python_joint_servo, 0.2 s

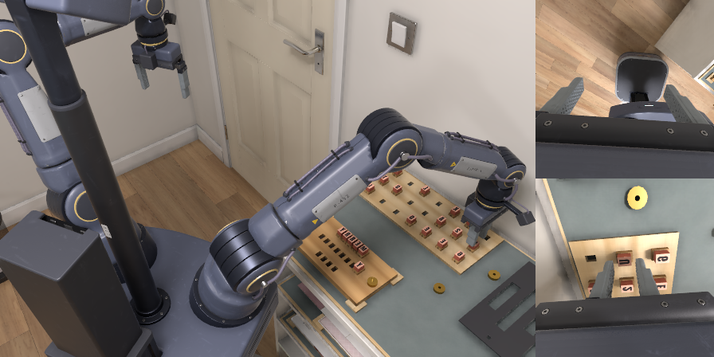R joints 31 46 -27 60 6 62 70, 446 -613 62, 0 0 -100, -87 50 0, 29. L joints -17 9 2 91 -19 87 21, 405 185 332, 0 0 -100, 0 -100 0, 110. Torso joints 503. Base. Camera -423 -508 984, 65 33 -68, 41 -91 -5
right.servo_j([0.544, 0.801, -0.466, 1.046, 0.109, 1.083, 1.221])
right.gripper.move(0.029)
left.servo_j([-0.303, 0.165, 0.032, 1.583, -0.335, 1.516, 0.374])
left.gripper.move(0.110)
torso.move(0.503)
base.move(0.000, 0.000, 0.000)

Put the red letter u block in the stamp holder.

right.servo_j([0.545, 0.804, -0.466, 1.050, 0.109, 1.073, 1.221])
left.servo_j([-0.303, 0.166, 0.032, 1.582, -0.335, 1.517, 0.374])
